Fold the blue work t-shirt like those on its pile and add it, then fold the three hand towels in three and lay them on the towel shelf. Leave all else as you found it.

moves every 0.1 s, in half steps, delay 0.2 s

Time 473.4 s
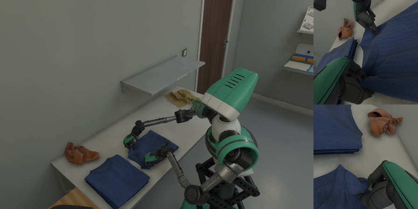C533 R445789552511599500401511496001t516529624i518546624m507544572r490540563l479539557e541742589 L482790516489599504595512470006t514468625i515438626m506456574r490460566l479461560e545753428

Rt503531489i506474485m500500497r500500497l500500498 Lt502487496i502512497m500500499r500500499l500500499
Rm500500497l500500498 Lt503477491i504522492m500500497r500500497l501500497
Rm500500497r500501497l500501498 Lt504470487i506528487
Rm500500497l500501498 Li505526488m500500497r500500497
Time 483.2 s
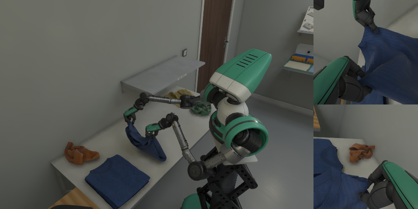C533 R448734556497599484400496496000t515532624i517548624m507545563r490543556l478542551e549714594 L484734519477596487593518468000t516461624i516442625m507455563r490457556l478458551e550727446

hold
hold
R500496500500500500500
R500496500
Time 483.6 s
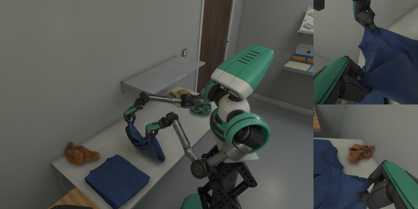C533 R448733555497599484400496496000t515532624i517548624m507545563r490543556l478542551e550711592 L484733519477596487593518468000t516461624i516442625m507455563r490457556l478458551e554725448

hold
hold
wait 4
R504494502498500502500 L504494502498502500500
R506490503497500506500 L506490501496502502500e488490495
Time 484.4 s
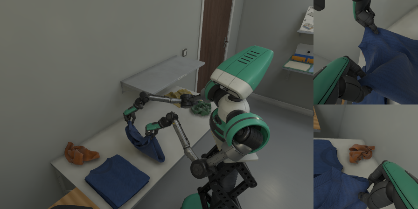C533 R448733555497599484400496496000t515532624i517548624m507545563r490543556l478542551e550711592 L484733519477596487593518468000t516461624i516442625m507455563r490457556l478458551e554726448

R508488505495502508500 L508486501494500503500e481484492
R511488507493502509500 L508484501494500505500e481484494
R510486505493502511500 L508482501492500505500e486488499
R512486505493504511500 L508480499490500505500e488490503
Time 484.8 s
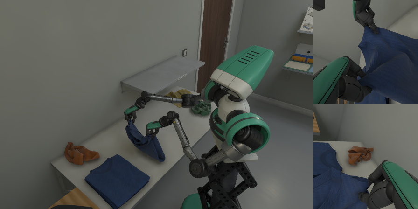C533 R449731556492598482400492497000t515532624i517548624m507545563r490543556l478542551e552712594 L485731519475596484592519467000t516461624i516442625m507455563r490457556l478458551e552724447

R512482505491504513500 L510478501490500505500e486486503
R512480503489504515500 L510476499490500505500e482482500
R512480501489502515500 L510476499490500505500e478478498
R512478501491502515500 L508474497488500505500e478478498
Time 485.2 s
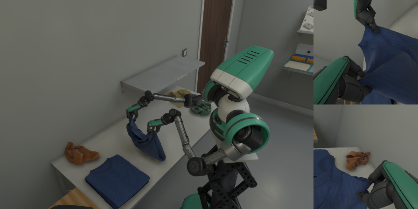C533 R451728557484596476401483500000t515532624i517548624m507545563r490543556l478542551e558714597 L486727519471593478592520465000t516461624i516442625m507455563r490457556l478458551e549721447

R514476499489504515500 L508472497489500507500e482480502
R514476497487504517500 L510470497489502507500
R514474495487504517500 L510470495489502507500
R513470493489506517500 L509468493487504507500
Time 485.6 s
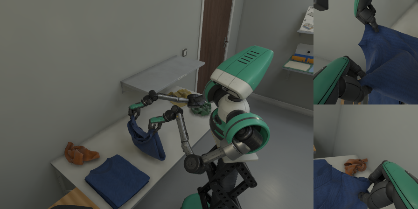C533 R453724557473591469404473504000t515532624i517548624m507545563r490543556l478542551e564716600 L488722519467590471591521463000t516461624i516442625m507455563r490457556l478458551e545717447

R513466489491512517500 L505462488489508511500
R513464487493514515500 L500458482493512515500
R513458483493516515500 L493456470495514516500
R510454479493518515500 L489452463495516514500
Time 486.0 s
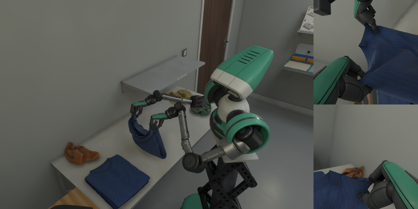C533 R455717555460585465408462512000t515532624i517548624m507545563r490543556l478542551e569719600 L489715517460585466587524458000t516461623i516442625m507455563r490457556l478458551e543714447

R510452475493518515500 L482452455495516514500
R510452473495516516500 L477452450495516516500
R511458471495516516500 L475458448495516516500
R511466469493518517500 L475464446495516516500e512498435
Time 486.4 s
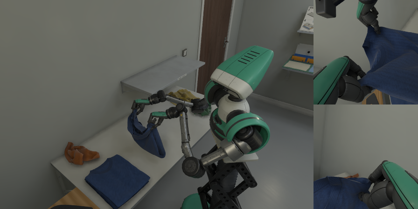C533 R457708551447578467415453525000t515532624i517548624m507545563r490543556l478542551e570724595 L486705509447578468579532447000t516461623i516442625m507455563r490457556l478458551e541712437

R513476467493518515500 L475476446495516516500
R513486467495518514500 L475486448495516514500
R513494465499520512500 L477494448499518512500
R513498463501522508500 L477498450503520510500
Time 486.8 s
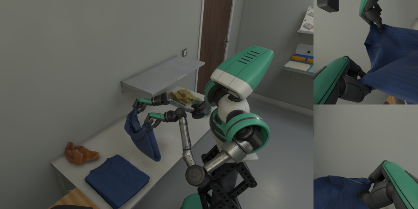C533 R459701544435570471425446537000t514532624i517548624m507545563r490543556l478542551e570729586 L480698498434570472568539438000t516460623i516441625m507455563r490457556l478458551e543711423

R515498461503522506500 L479500450505520508500
R514500459503520508500 L477500450505520506500
R516500456503520508500 L477500450505520506500
R516500456503520506500e494510450 L477500450505518506500
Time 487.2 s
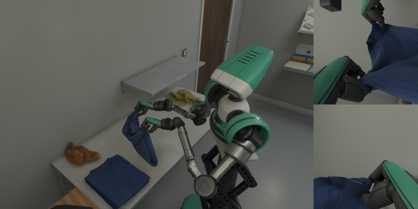C533 R462700537427566482435441548000t514532624i517548624m507545563r490543556l478542551e570735574 L475697488427566483556544429000t516460623i516441625m507455563r490457556l478458551e550710408

R514498457503520506500e483500465 L480500452503518506500
R514500457503518506500e476494480 L478500452503518506500
R514500457503518506500e471490487 L478498454505516506500
R514500457503516506500e469488487 L480500456505516506500
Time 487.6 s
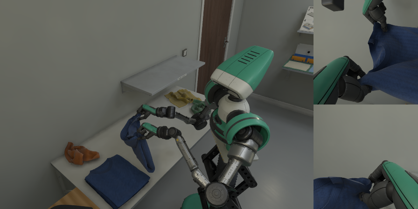C533 R464700528422563493445438556000t514532624i517548625m507545563r490543556l478542551e569737564 L470698478423563494544547423000t517460623i516441625m507455563r490457556l478458551e558706395

R513498461502516504500e467486487 L480500460503516506500
R513498463502514504500e465484487 L481500462503514506500
R511498465500512504500e465484487 L483500463502512504500
R509500467500512504500e467484487 L485500467502512504500
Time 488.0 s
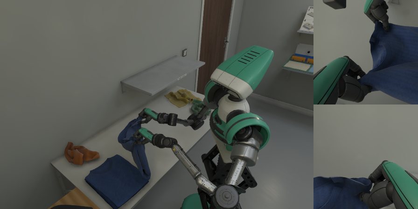C533 R467700519420560505455435561000t514532624i517548625m507545563r490543556l478542551e561733561 L465698469420560506532550420000t517459623i516441625m507455563r490457556l478458551e566698384

R509500471500510504500e476488480 L487500471502510504500
R508500475502508502500e486494477 L488500475502508502500
R505500486 L493498485
R501498494500502500500
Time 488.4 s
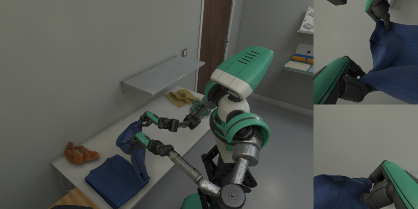C533 R469701514419558511461433564000t514532624i517548625m507545563r490543556l478542551e556731559 L462698463419558512526552419000t517459623i516441625m507455563r490457556l478458551e568693381

hold
hold
hold
hold
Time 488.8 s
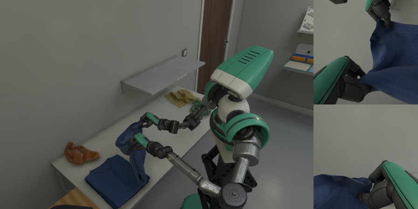C533 R469700512419558512462433564000t514532624i517548625m507545563r490543556l478542551e556731556 L462697462419558513525552418000t517459623i516441625m507455563r490457556l478458551e568691380

hold
hold
hold
hold
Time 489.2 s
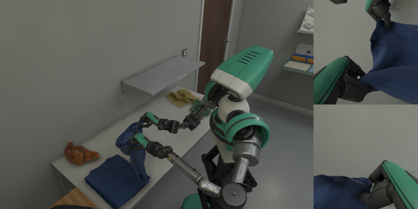C533 R469701512419558512462433564000t514532624i517548625m507545563r490543556l478542551e556731556 L462698462419558513525552418000t517459623i516441625m507455563r490457556l478458551e568691380

hold
hold
hold
hold
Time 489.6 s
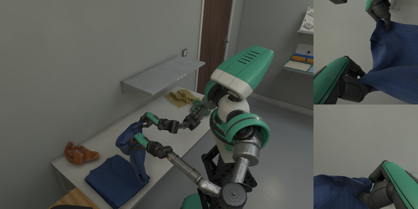C533 R469701512419558512462433564000t514532624i517548625m507545563r490543556l478542551e556731556 L462698462420558513525552418000t517459623i516441625m507455563r490457556l478458551e568691380

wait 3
B500501499
B500506495
B500512490
B499519485
R501498494 B499526481
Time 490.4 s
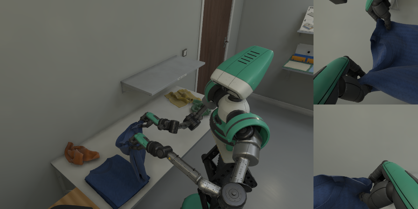C533 R469701513419558512462433564000t514532624i517548625m507545563r490543556l478542551e556731556 L461697462420558513524552418000t517459623i516441625m507455563r490457556l478458551e567691379

B499532476
B500538471
B500542467
B500547464
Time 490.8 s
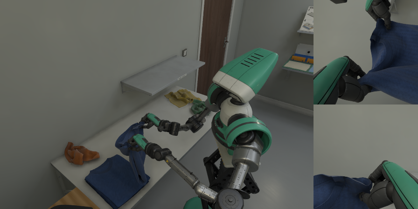C533 R471700510420558517466433566000t514533624i517548625m507545563r490543556l478542551e560731548 L461697460420558517520552417000t517459623i516441625m507455563r490457556l478458551e562691371

B500550461
B500553458
B500555457
B500557456
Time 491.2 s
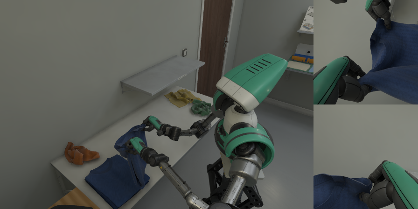C533 R474701503423558526474433570000t514533624i517548625m507545563r490543556l478542551e568731529 L458697455423558527510552415000t517459623i516441625m507455563r490457556l478458551e546691353

B501558455
B501557455
B500556456
B500554458
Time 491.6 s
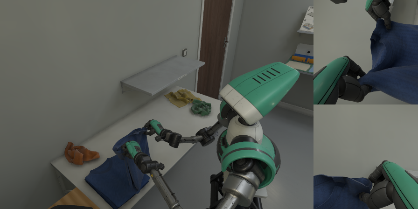C533 R477700496426558535482433572000t514533624i517548625m507545563r490543556l478542551e572731514 L455697450426558535500552415000t517459623i516441625m507455563r490457556l478458551e533691341

B500552460
B500548463
B500544465
R500500502 B500540469
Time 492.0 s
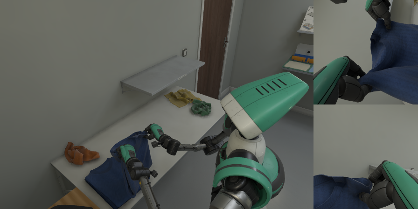C533 R478700489431558543491433574000t514533624i517548625m507545563r490543556l478542551e574731494 L450697446431558544490552415000t517459623i516441625m507455563r490457556l478458551e514691328

B499535473
B499529478
B500522483
B500516488
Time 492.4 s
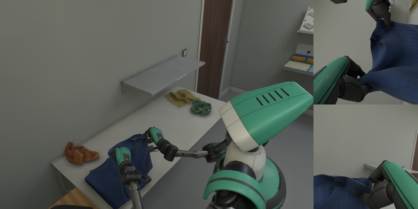C533 R478701483435558550497433574000t514533624i517548625m507545563r490543556l478542551e575731480 L447698443436558550482552417000t518459623i516441625m507455563r490457556l478458551e500691319

B500509493
hold
hold
hold
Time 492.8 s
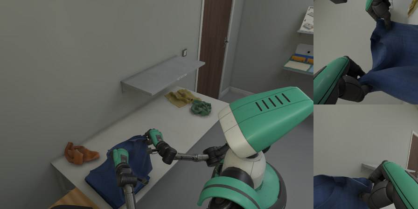C533 R478700480437558552500433574000t513533624i517548625m507545563r490543556l478542551e575731474 L445698441438558553479552418000t518459623i516441625m507455563r490457556l478458551e494691316

hold
hold
hold
hold
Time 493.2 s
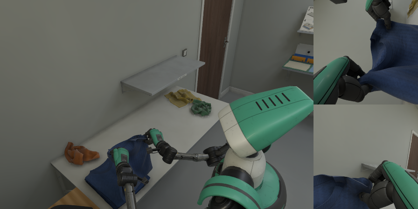C533 R478701481437558552501433575000t513533624i517548625m507545563r490543556l478542551e575731474 L445697442438558553479552417000t518459623i516441625m507455563r490457556l478458551e493691316

hold
hold
hold
hold
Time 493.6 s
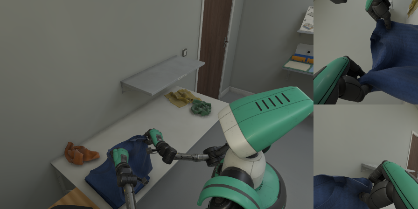C533 R478701481437558552500433574000t513533624i517548625m507545563r490543556l478542551e575731474 L445698442438558553479552417000t518459623i516441625m507455563r490457556l478458551e493691316

hold
hold
hold
hold
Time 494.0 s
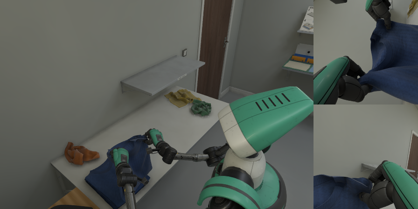C533 R478701481437558552500433575000t513533624i517548625m507545563r490543556l478542551e575731474 L445698442438558553479552417000t518459623i516441625m507455563r490457556l478458551e493691316

hold
hold
R500508502 L500508502
R500518504 L500518502
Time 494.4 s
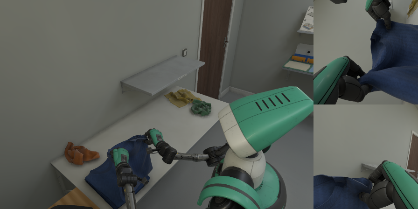C533 R478701481437558552500433575000t513533624i517548625m507545563r490543556l478542551e575731474 L445698442438558553479552417000t518459623i516441625m507455563r490457556l478458551e493691316

R499524506500500498500 L498524504500500498500
R497526506498500498500 L497526506
R493530509498500498500 L495530508498500498500
R491534509498500498500 L493534511498498498500
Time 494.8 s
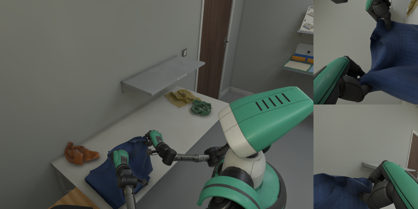C533 R478704482438558552500434575000t513533624i517548625m507545563r490543556l478542551e576732474 L445701442438558552479552417000t518459623i516441625m507455563r490457556l478458551e494692317

R491536511498500496500 L489534511498498498500
R487536513498500496500 L487536513498500496500
R483534518495500494500 L481534516495500494500
R478534520493500493500 L478534518493500493500
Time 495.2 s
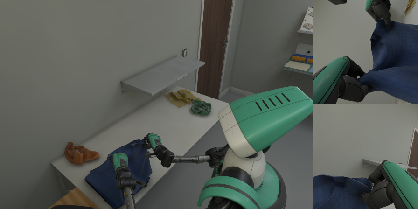C533 R476712484439561551499435576000t513533624i517548625m507545563r490543556l478542551e578733473 L443709445439560551481551416000t518459623i516441625m507455563r490457556l478458551e493695319

R474534520493500493500e488492505 L474534520493500493500
R472536523493500493500e483486518 L472534523493500493500
R474536522493500493500e482482524 L472536523493500493500
R474536524493500493500e485486515 L474536524493500493500
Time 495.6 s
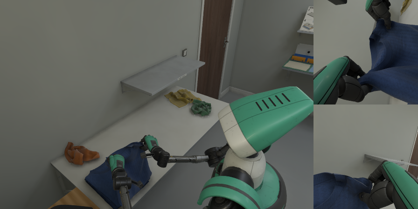C533 R471719488442566548496438579000t513533624i517548625m507545563r490543556l478542551e577732474 L438716449442566548483548414000t518459623i516441625m507455563r490457556l478458551e491695325

R474534524493500493500e486490505 L474536524493500493500
R474534522493500493500 L472534523495500492500
R474534522493500493500 L472534523495500492500
R474534522493498493500 L472534523493500493500
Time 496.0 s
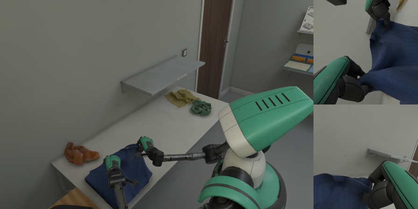C533 R465727493446571545493442581000t513533624i517548624m507545563r490543556l478542551e573729477 L432725454446571545486545412000t518459623i516441625m507455563r490457556l478458551e487692333

R476534520493498493500 L472534523493500493500
R476532520495500492500 L472530523495500494500
R476528520495500494500 L474530520495500494500
R478526520495500494500 L476528520495500494500
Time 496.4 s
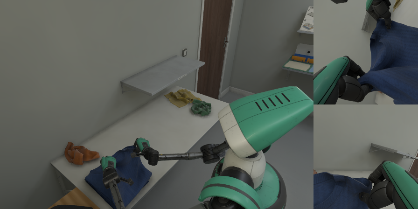C533 R460735497450576541489447584000t513533624i517548624m507545563r490543556l478542551e570728476 L426732458450576542488542410000t518459623i516441625m507455563r490457556l478458551e484690342

R480526518495500494500 L476526520495500494500
R481524516495500494500 L478526518495500494500
R483520516495500494500 L481522516496498496500
R485518513496500496500 L483520516496498496500
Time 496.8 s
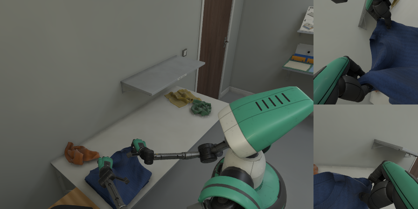C533 R455741501453579539487450586000t513533624i517548624m507545563r490543556l478542551e566726475 L421738463454579540490540409000t518459623i516441625m507455563r490457556l478458551e485695351

R485514511496500496500 L483514514
R489514509 L487512511498500498500
L492506505498500498500
hold
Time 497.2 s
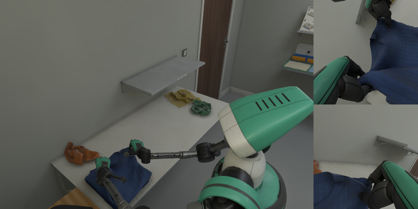C533 R452745504456582537486453587000t513533624i517548624m507545563r490543556l478542551e563723474 L418742466455581537491538408000t518459623i516441625m507455563r490457556l478458551e486697360

hold
L502498500
hold
hold
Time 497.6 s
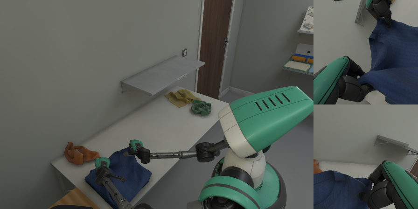C533 R451745504456582537486453587000t513533624i517548624m507545563r490543556l478542551e562723474 L417743466456582537492537407000t518459623i516441625m507455563r490457556l478458551e486697362

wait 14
L502500498
R502500498 L504500496 B502500500
R506500495 L505500493 B503499500
R507500493 L505498493 B505499499
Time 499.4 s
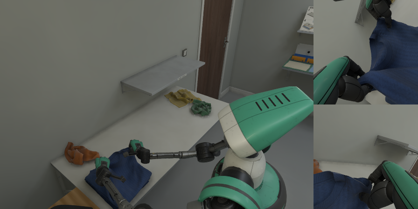C533 R451746504456582537486453587000t513533624i517548624m507545563r490543556l478542551e562723474 L417743466456582537492537407000t518459623i516441625m507455563r490457556l478458551e486697362

R507500493 L507500491 B506499499
R509498489 L511498491 B507499499
R511500487 L513500487 B508498500
R515500485 L515498485 B509498499
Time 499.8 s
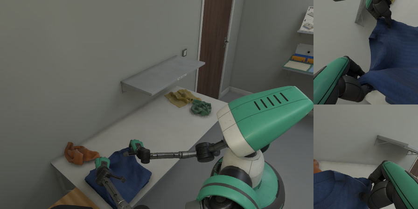C533 R451745504456582537486453587000t513533624i517548624m507545563r490543556l478542551e562724475 L417743466456582537491537408000t518459623i516441625m507455563r490457556l478458551e484697361

R517498484 L517500482e493488470 B511497499
R517500482 L519500482e493486468 B512497498
R519500482500498498500 L519500482e495488468 B512497499
R518500480e516508505 L520500480e497490468 B513498499
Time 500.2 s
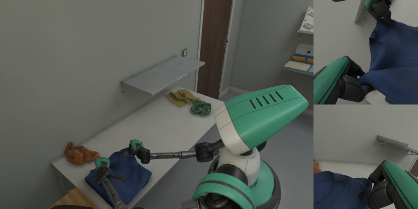C533 R452745504456582537486453587000t513533624i517548624m507545563r490543556l478542551e561726477 L418743466456582537491537408000t518459623i516441625m507455563r490457556l478458551e481696358

R520500478 L522498476e499488466 B514497499
R522498476 L524498476500498500500e499486466 B515497498
R522500478 L522500476e499486466 B515496498
R524500478 L524500476 B516496498
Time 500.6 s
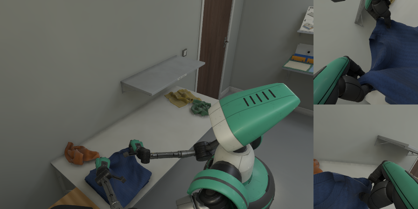C533 R452745504456582537485453587000t513533624i517548624m507545563r490543556l478542551e561728481 L418743466456582537491537408000t518459623i516441625m507455563r490457556l478458551e475694355

R524500476 L526498476 B517496498
R526500474 L528498475 B517497498
R524500474500498500500 L526500474500500498500 B517497498
R524498472 L526502472 B517496498
